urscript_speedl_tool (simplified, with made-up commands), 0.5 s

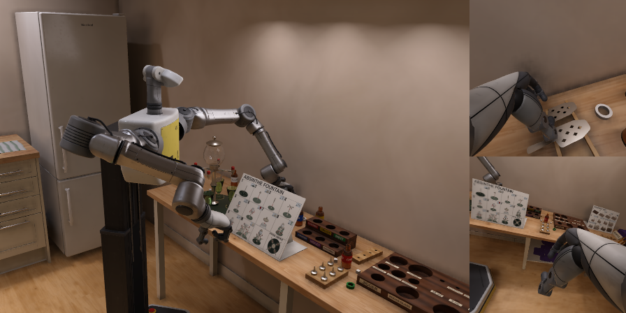R -51 650 1159, -13 95 27, 92 1 39, 20, tips 16 26 122, 17 76 124, 7 47 80, -11 43 71. L 335 928 2101, 23 95 -21, -66 0 -75, 22, tips 15 -24 122, 17 -78 123, 7 -47 80, -11 -44 71. Base. Camera 1782, 1 30 95, 100 -3 0

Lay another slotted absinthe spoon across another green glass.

right: speedl(in_tool([-0.001, 0.000, 0.000, 0.00, 0.00, 0.00]), a=5)
right: rq_move(206)
right: set_thumb([0.000, 0.000, 0.000])
right: set_index([0.000, 0.000, 0.000])
right: set_middle([0.000, 0.000, 0.000])
right: set_ring([0.000, 0.000, 0.000])
left: speedl(in_tool([-0.004, -0.001, 0.061, 0.02, 0.00, 0.01]), a=5)
left: rq_move(200)
left: set_thumb([0.000, 0.000, 0.000])
left: set_index([0.000, 0.000, 0.000])
left: set_middle([0.000, 0.000, 0.000])
left: set_ring([0.000, 0.000, 0.000])
set_base([0.000, 0.000, 0.000])
